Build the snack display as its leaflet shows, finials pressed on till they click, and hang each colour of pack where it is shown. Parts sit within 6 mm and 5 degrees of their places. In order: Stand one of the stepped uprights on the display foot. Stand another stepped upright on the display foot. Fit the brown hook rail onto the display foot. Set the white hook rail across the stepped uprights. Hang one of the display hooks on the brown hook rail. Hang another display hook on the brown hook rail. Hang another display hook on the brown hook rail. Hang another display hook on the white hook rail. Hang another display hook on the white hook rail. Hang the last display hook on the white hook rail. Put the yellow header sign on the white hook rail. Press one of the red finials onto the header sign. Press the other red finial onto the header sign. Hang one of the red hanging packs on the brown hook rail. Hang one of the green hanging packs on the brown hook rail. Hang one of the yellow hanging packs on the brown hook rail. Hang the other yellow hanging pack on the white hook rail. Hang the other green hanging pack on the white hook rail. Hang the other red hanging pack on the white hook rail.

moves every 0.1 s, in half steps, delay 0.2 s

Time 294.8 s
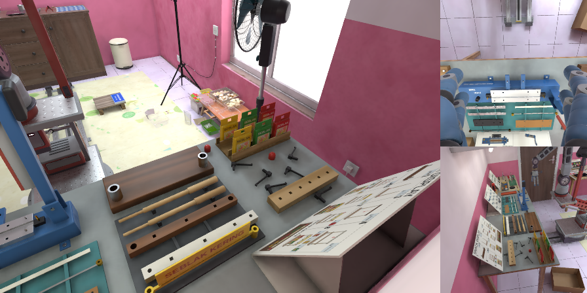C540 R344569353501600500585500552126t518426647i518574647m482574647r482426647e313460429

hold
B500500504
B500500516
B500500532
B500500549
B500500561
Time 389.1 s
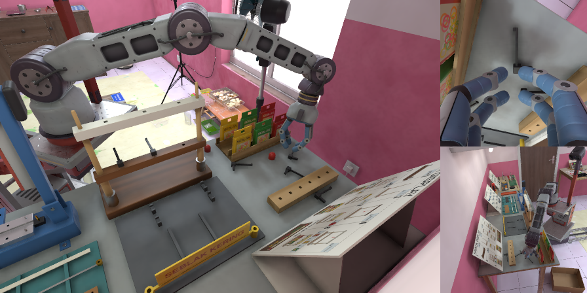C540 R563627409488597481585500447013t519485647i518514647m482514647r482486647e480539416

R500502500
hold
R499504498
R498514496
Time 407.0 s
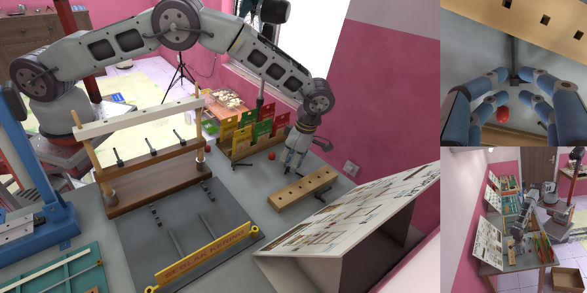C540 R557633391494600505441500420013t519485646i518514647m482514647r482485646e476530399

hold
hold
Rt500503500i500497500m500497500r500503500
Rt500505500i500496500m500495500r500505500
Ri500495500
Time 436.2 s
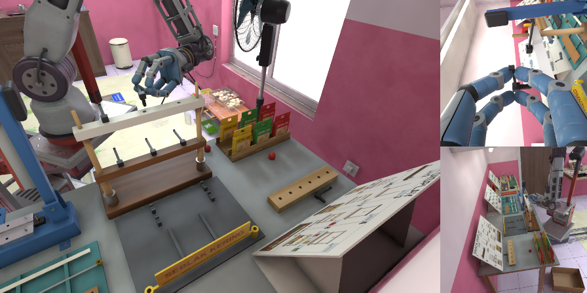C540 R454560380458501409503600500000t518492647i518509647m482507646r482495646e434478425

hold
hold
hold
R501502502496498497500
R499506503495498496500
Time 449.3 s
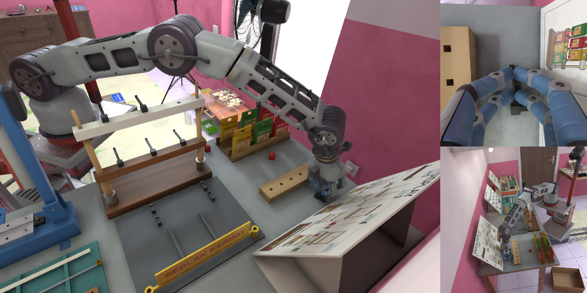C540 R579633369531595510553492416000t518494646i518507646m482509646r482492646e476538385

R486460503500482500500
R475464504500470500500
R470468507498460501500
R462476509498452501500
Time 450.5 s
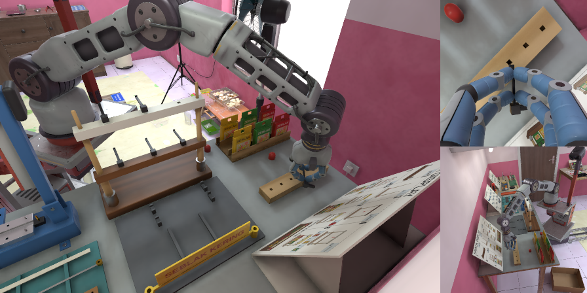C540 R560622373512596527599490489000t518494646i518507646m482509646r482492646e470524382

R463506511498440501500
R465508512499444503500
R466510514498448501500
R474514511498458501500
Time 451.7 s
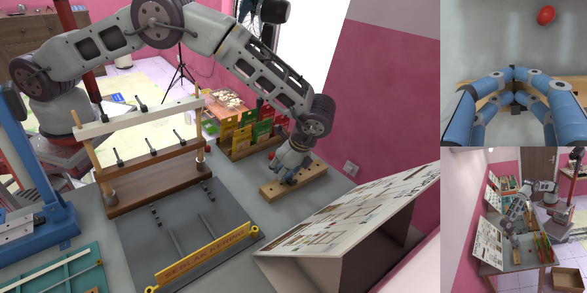C540 R547628378493597525585492552000t518494646i518507646m482509646r482492646e471524385

R500498500
Rt500500499i500499500m500497499r500502499
R500496500t500495500i500503500m500502499r500497500
Rt500492501i500507501m500505500r500494501
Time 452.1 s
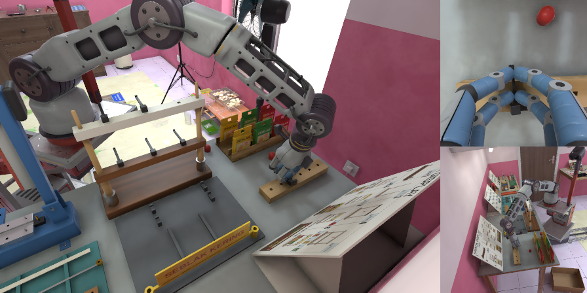C540 R547627378493597525585492552000t518494646i518507646m482509646r482492646e471524385

R500496500i500507501m500506500r500494501
R500496500
R500490500497500499500
R498484501493500495500r500499500
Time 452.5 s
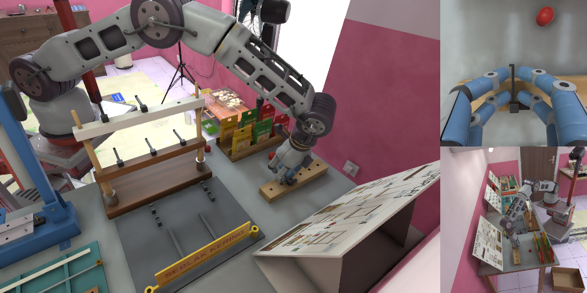C540 R547627378493597525585492552011t518486647i518514647m482514646r482487647e471523385

R497480504484500491500
R498482505475500486500
R499490507465502482500
R497494506457502480500
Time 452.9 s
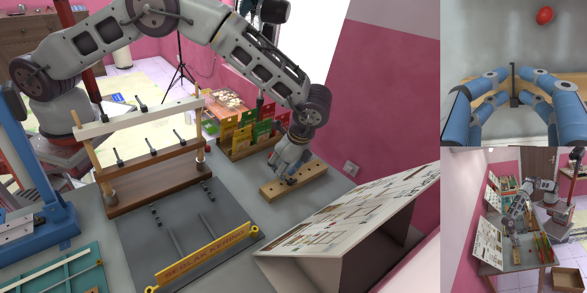C540 R547623378499599515585493553012t518486647i518514647m482515646r482486647e468516388

R495498507454502477500
R496498509453502475500
R496500509457502475500
R498500508461502478500
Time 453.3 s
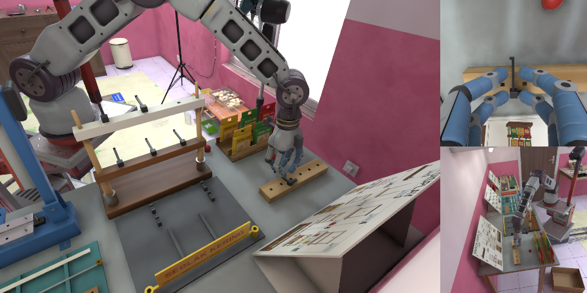C540 R547623378514598485585496553012t518486647i518514647m482515646r482486647e463505398

R497502506463502481500
R498502508465502482500
R497502506465502482500
R497502504468502483500
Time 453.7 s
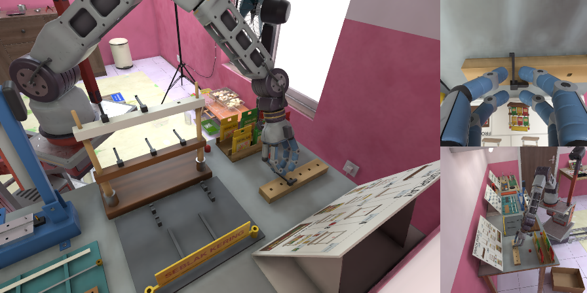C540 R547623379526588461585498552012t518486647i518514647m482515646r482486647e462502407

R500502504472500486500
R502502504477500487500
hold
hold
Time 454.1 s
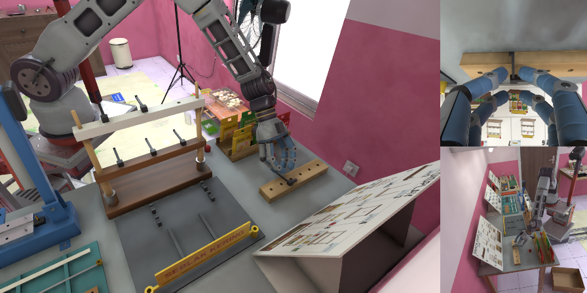C540 R547623379534576445585500552012t518486647i518514647m482515646r482486647e463504413

hold
hold
R500510500497502499500
R500522500
R500530500498502501500
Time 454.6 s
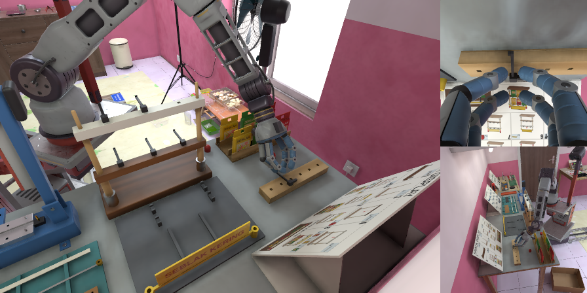C540 R547623379535574443586499552012t518486647i518514647m482515646r482486647e464505413

R499526498
R500516500498502501500
hold
hold
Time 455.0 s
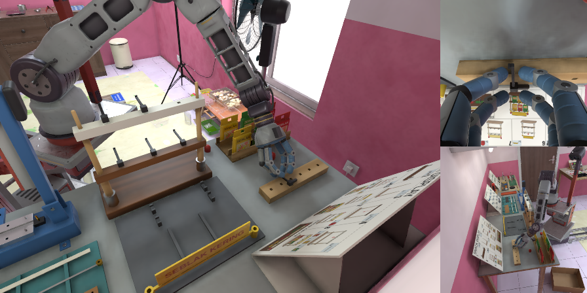C540 R547628379534574442586500551012t518486647i518514647m482515646r482486647e466508414

Rt500502500i500498500m500499500r500502500
Rt500506500i500495500m500495500r500506500
Ri500495500
Rt500506500i500495500m500495500r500506500
Rt500506500i500495500m500495500r500506500
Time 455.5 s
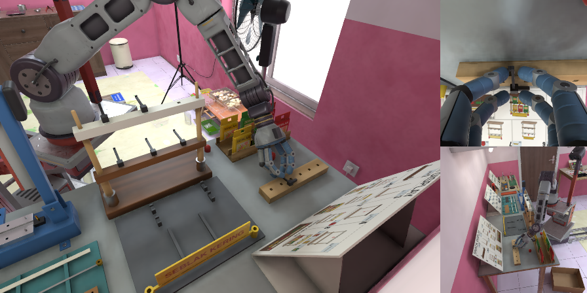C540 R547628379534574441586501550006t518489647i518512647m482513647r482489647e466509414

Rt500501500i500499500m500495500
Rm500495500
Rt500505498i500493497m500496498r500505498
Rt500509496i500488495m500492496r500510495
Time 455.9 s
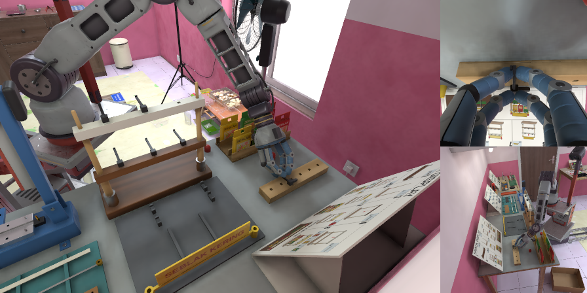C540 R547628379534574441586501550002t518492648i518510648m482508647r482494648e466509414

Rt500511495i500486494m500489494r500513493
Ri500486494
hold
Rt500509496
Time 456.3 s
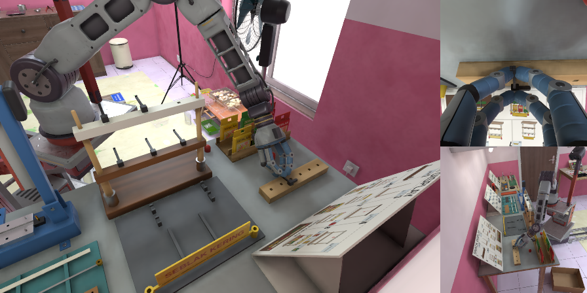C540 R547628379534574441586501550000t518494647i518509647m482507646r482495646e466509414

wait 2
R500484500
R501466502501500502500
R499440507498500505500
R499422510496500509500
R496400518491502514500
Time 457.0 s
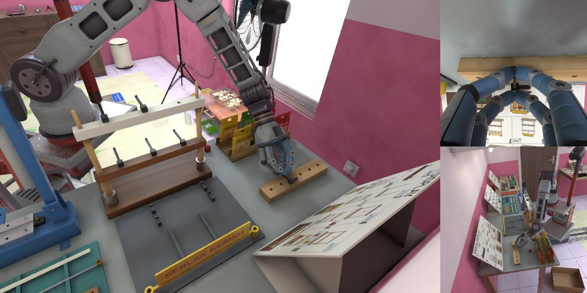C540 R547624379533574441586501550000t518494647i518509647m482507646r482495646e464505414

R495388521490502519500
R495380528488502525500
R495374528486502525500
R494374531485504526500
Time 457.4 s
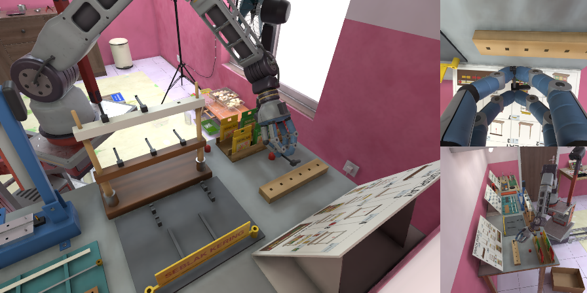C540 R545604383525574437586513550000t518494647i518509647m482507646r482495646e457496417

R490372528485504526500
R480378527484504529500
R468382524483502532500
R451394522482504535500
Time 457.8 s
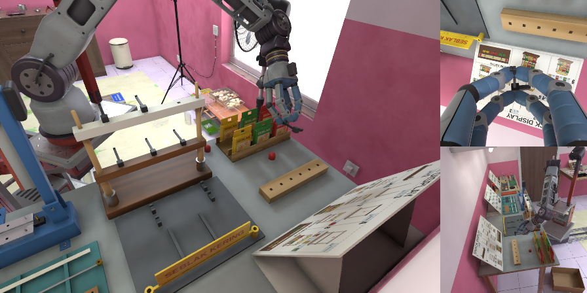C540 R543578388511571430582533546000t518494647i518509647m482507646r482495646e452491422

R433400520480504535500
R417416515480504538500
R403428509478504539500
R391444504478504539500
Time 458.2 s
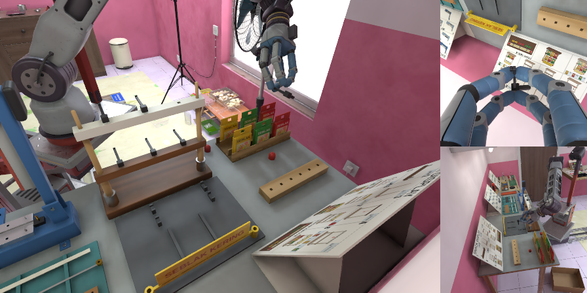C540 R531557393494563422572556540000t518494647i518509647m482507646r482495646e446487425

R383456502480504538500
R377464500480504538500
R376470498480504538500
R379480499478504539500
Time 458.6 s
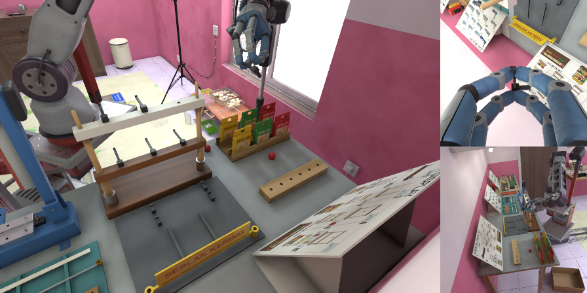C540 R509546394478548415555578530000t518494647i518509647m482507646r482495646e436479426

R386494495478504539500
R401520494477504542500
R416548491477506542500
R440574489479506541500
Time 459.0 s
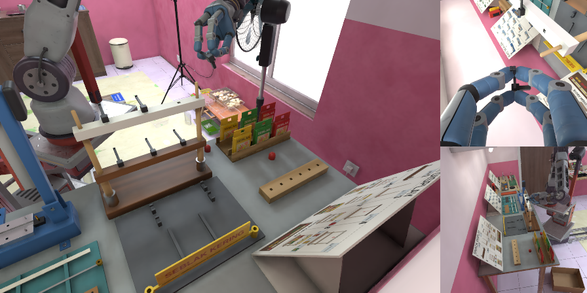C540 R485542393466528410532593517000t518494647i518509647m482507646r482495646e429475427

R458584489480504535500
R475578491486502528500
R483560493492502518500
R491534496
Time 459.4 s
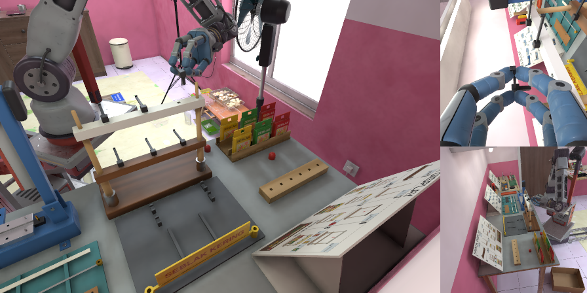C540 R473555391459505409506600502000t518494647i518509647m482507646r482495646e440483431

R496512497499500503500
R500502500500500500500
hold
R500500500
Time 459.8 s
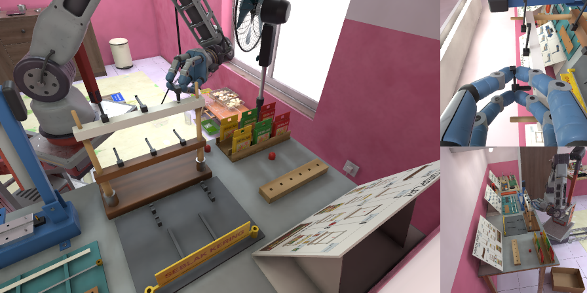C540 R472561390459500409500600500000t518494647i518509647m482507646r482495646e443486431

R500500500501500497500
R498504501502502495500
R499506503
R500510500503502496500
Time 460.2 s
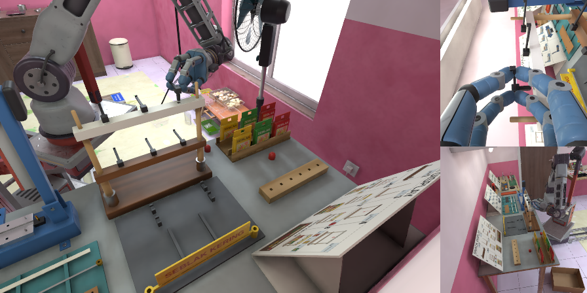C540 R472561391458501409501600500000t518494647i518509647m482507646r482495646e443485431

R500510500
R500510500
hold
R500504500
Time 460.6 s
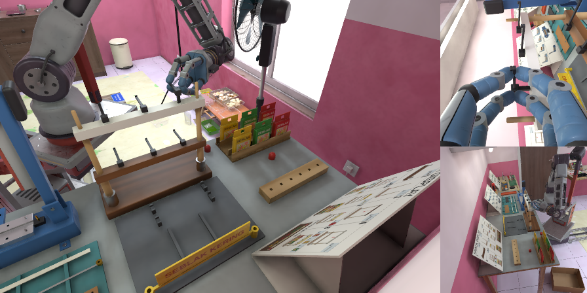C540 R471563391457503410504600501000t518494647i518509647m482507646r482495646e444486431

hold
hold
hold
R500506500500498500500
R500514500t500507497i500489495m500492496r500509496
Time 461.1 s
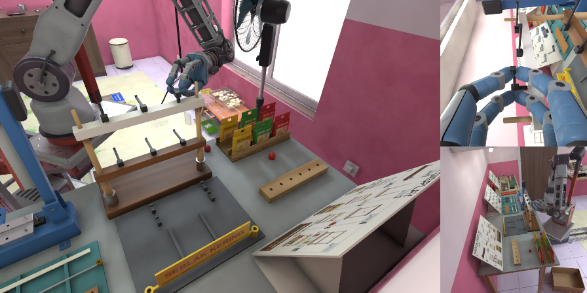C540 R471564391457503410504600501000t518494647i518509647m482507646r482495646e444486431

R501516502501498502500t500502499i500496499m500497499r500503499
R501514502t500499500i500501500m500501500r500499500
R498508501
R500506500i500501500m500501500r500499500
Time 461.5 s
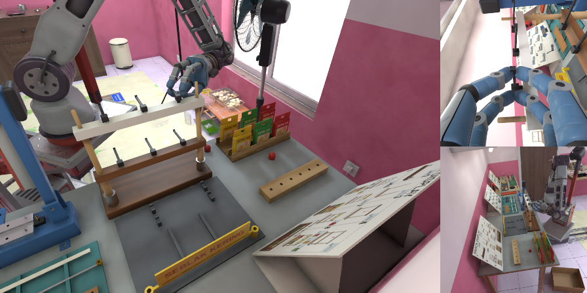C540 R472566391459503409503600502001t518493647i518510647m482508646r482494647e446488432

R500504500t500499500i500501500
Rt500497500i500503500m500503500r500497500
Rt500493500i500506499m500506500r500493500
R502500504i500505499m500506500r500492500
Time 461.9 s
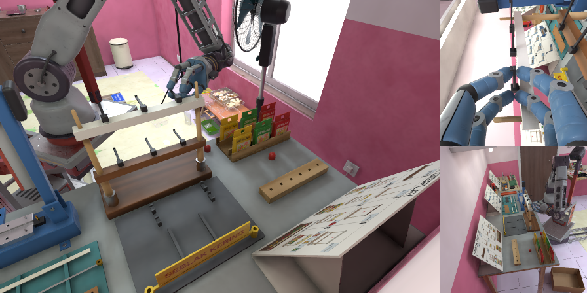C540 R472567391459503409503600502004t518491647i518512648m482509646r482493647e446488432

R509496516502498499500i500502499
R519490526504496500500
R532476530513494500500i500499500
R545460524522490502500t500499499i500501500m500501500r500499499
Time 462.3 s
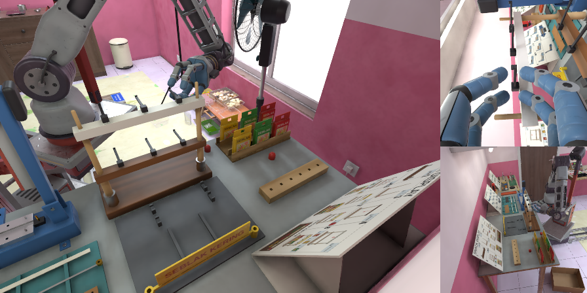C540 R473567394460504409503600503014t518485647i518516646m482515646r482485647e446488434

R560442511533484503500
R573434497543478504500t500499500i500501500m500501500r500499500
R578442476547476502500
R578460458545476503500
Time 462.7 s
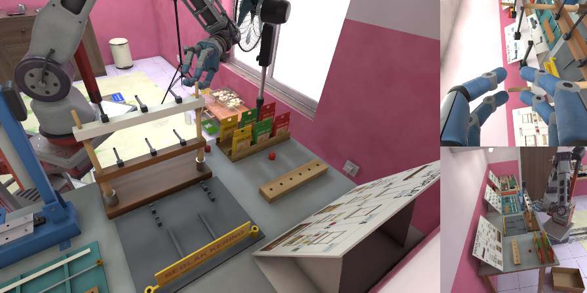C540 R485557396468524408500597525016t518484646i518516646m482516647r482485646e437481431

R568490436543476504500
R552516420543476504500
R529542402545476503500
R511556394545476503500
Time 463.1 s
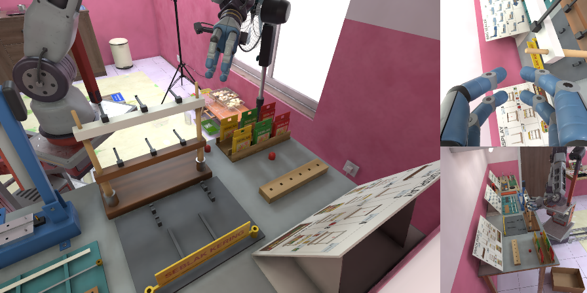C540 R499554385482551416492585553016t518484647i518516646m482516647r482484647e430475422

R498562386548476504500
R492564384549476503500
R488568384549476503500
R487570387548476501500
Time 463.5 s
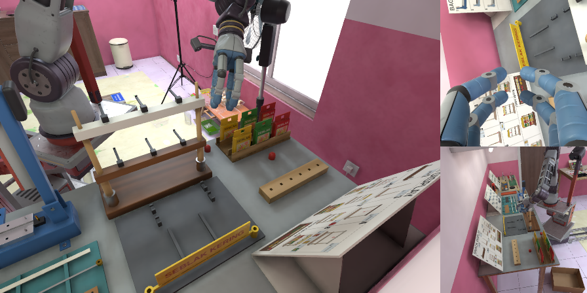C540 R500566364493575434480564574016t518484647i518516646m482516647r482484647e424471409

R484576390547478502500
R483578393542478502500
R483582396540480503500
R482580399540480503500
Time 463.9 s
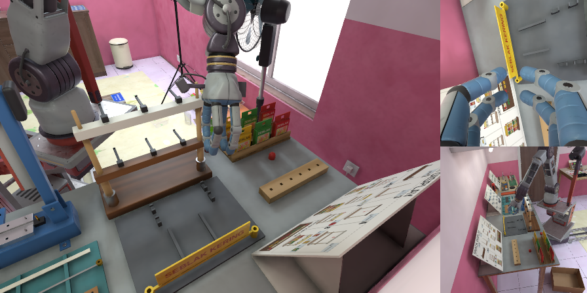C540 R498582342500592460466538586016t518484647i518516646m482516647r482484647e424472394

R481582401539480502500
R482582407537480501500
R484580420530484502500
R489574438524486503500
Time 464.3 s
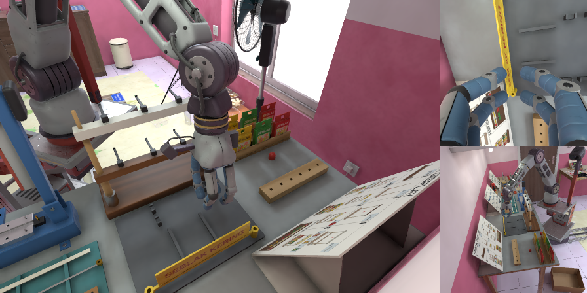C540 R495598323502599486454513588016t518484647i518516646m482516647r482484647e430481375

R493562461516492500500
R497548477509496500500
R499526489
R500510496500498500500
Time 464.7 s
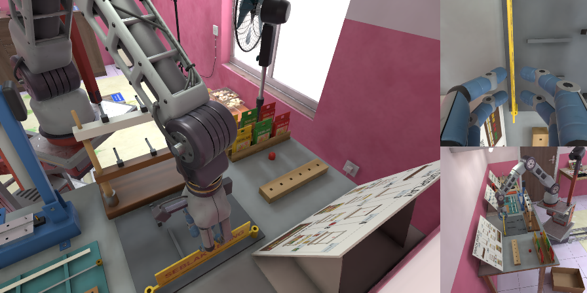C540 R493611314502600499448501586016t518484647i518516646m482516647r482484647e434491363

hold
hold
R501510502
R501522502
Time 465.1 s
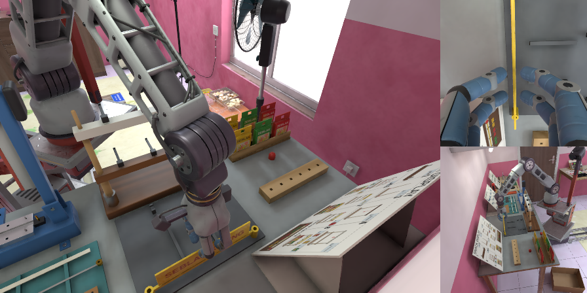C540 R493612313502600499448501585016t518484647i518516646m482516647r482484647e435492362

R501532502
R500534500
R500532500
R500526500
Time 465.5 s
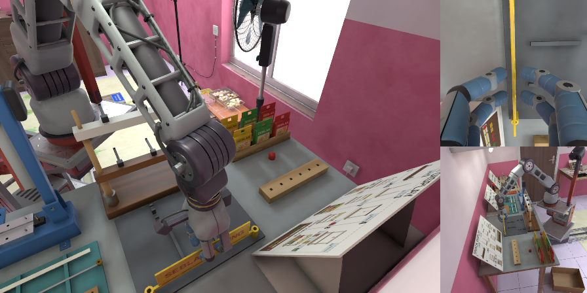C540 R493617314501600499448501585016t518484647i518516646m482516647r482484647e437494361

R500514500
hold
R500500500
Rt500504500i500497500m500497500r500504500
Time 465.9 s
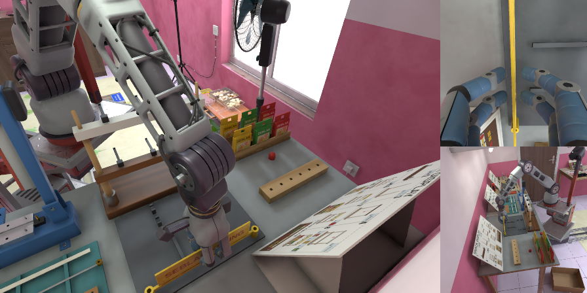C540 R493621314502600499448501585016t518484647i518516646m482516647r482484647e438496360

Rt500506500i500495500m500495500r500505500
Rr500505500
Rt500506500i500495500m500495500r500505500
Rt500505500i500495500m500495500r500505500
Rt500506500i500495500m500495500r500505500
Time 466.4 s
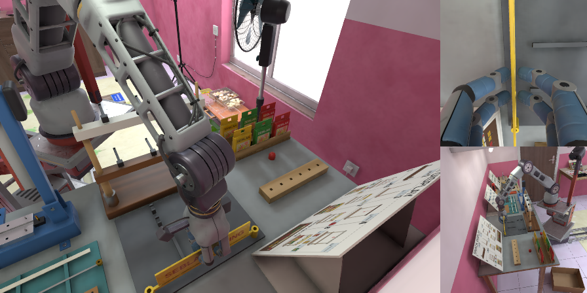C540 R493621314502600499448501585005t518490647i518512646m482511647r482489647e438496360

Rt500501500i500495500m500499500r500505500
Rt500506497i500493497m500493497r500507497
Rt500511494i500486492m500485492r500514492
Rt500515492i500480489m500479489r500519489
Rm500480490
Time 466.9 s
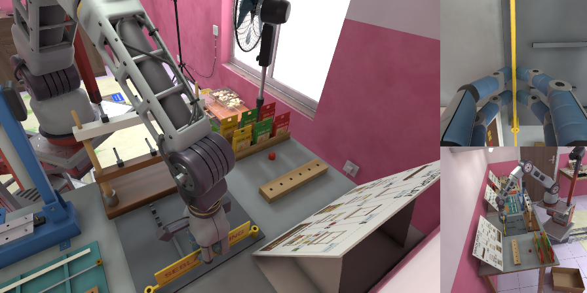C540 R493621314502600499448501585000t518493647i518509647m482509647r482493647e438496360

R500498500
R499484503t500513493
R496464505
R490442515
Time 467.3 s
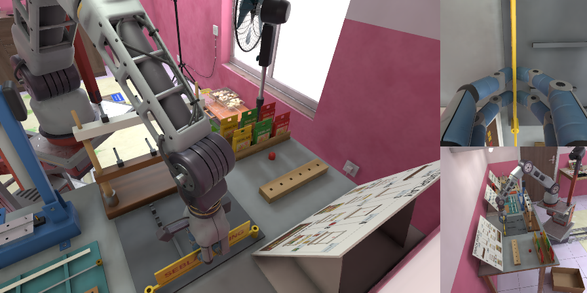C540 R493621314501600499448501585000t518494646i518508646m482508646r482494646e438496360

R483430523
R474414537
R467406545501502502500
R460398556
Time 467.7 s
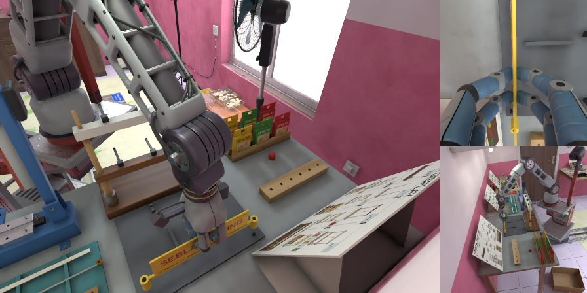C540 R491609317502600499448502585000t518494646i518509646m482508646r482494646e431487366

R457396559
R456394562
R456396562
R454398563
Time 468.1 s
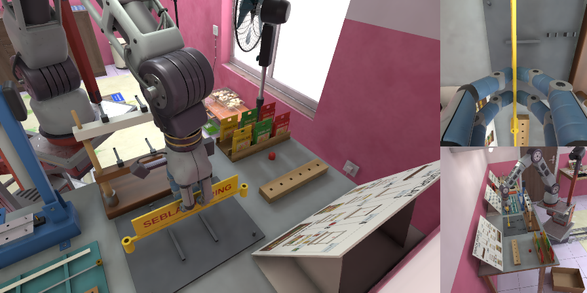C540 R483589328501600499448502586000t518494646i518509646m482508646r482494646e418473380

R454398563
R454398563
R454400563503502501500
R454400566
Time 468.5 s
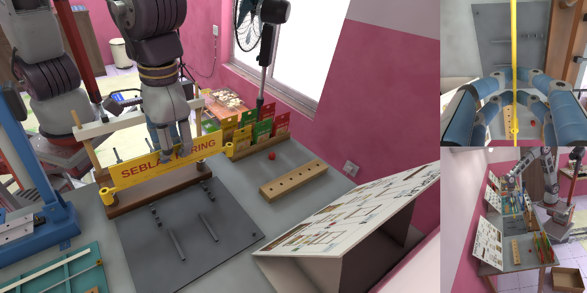C540 R474568341502600499448502586000t518494646i518509646m482508646r482494646e402464394

R453404569
R453410573
R455424572
R463444566
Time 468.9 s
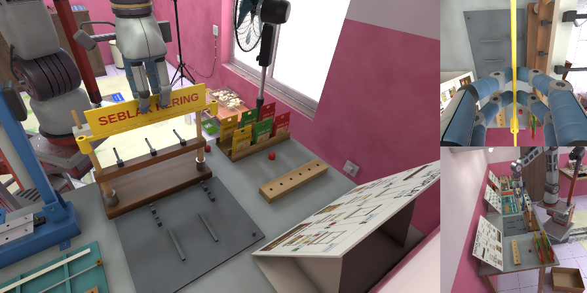C540 R464548355502600500449501586000t518494646i518509646m482508646r482494646e385460406

R469468553501502502500
R480492538
R488506525
R495510512
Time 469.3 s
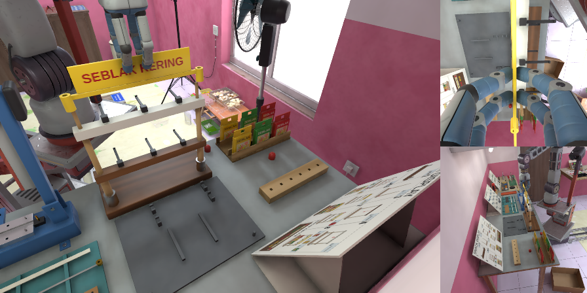C540 R457539367501600500450501586000t518494646i518509646m482508646r482494646e374460413

hold
hold
hold
R501504497503498501500
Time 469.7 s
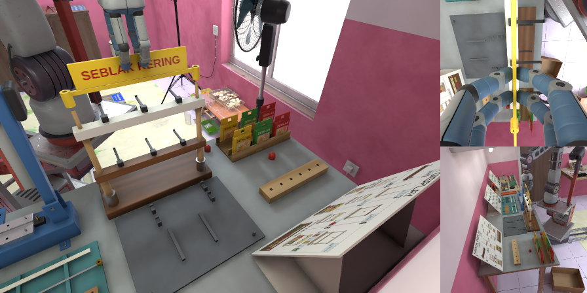C540 R455540369501600500450500586000t518494646i518509646m482508646r482494646e373460414

R503508496
R503512496504498503500
R502512499
R502514499
R500512500500498500500
